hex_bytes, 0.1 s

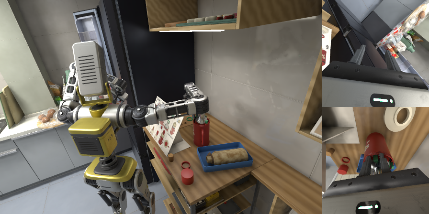R 172 605 991, 13 98 -16, 78 0 63, 25. L -368 461 1084, -39 70 59, -75 -62 23, 58. Base. Camera 1630, -5 46 89, 99 12 0

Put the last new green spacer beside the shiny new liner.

7F58007CE800800800C6B80080080080080080079D800800800
